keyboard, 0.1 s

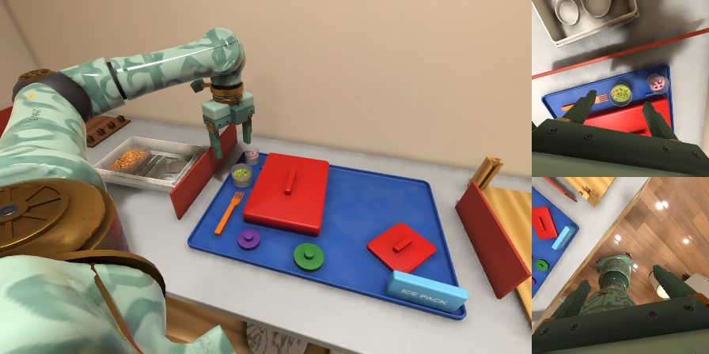R 322 167 -23, 0 100 0, 62 0 -78, 110. L -81 347 531, 0 100 -1, 71 0 71, 81. Base. Head 52 40. Camera 460, 0 64 76, 100 0 0

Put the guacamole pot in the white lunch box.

L> d3 f10 s1
